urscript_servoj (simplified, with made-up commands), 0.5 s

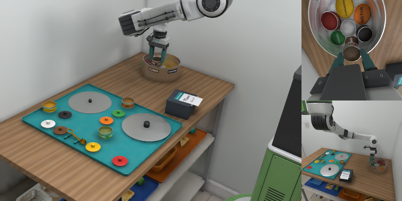R joints -12 63 95 84 -63 -83 6, 715 -290 113, 0 0 -100, -99 -15 0, 55. Torso joints 563. Base. Camera -204 1237 893, 45 -74 -50, -82 -56 10
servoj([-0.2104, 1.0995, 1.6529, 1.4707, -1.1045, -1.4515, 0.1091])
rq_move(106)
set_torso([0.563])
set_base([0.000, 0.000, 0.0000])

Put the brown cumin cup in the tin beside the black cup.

servoj([-0.1921, 1.0293, 1.7066, 1.3553, -1.0542, -1.3422, 0.1561])
rq_move(133)
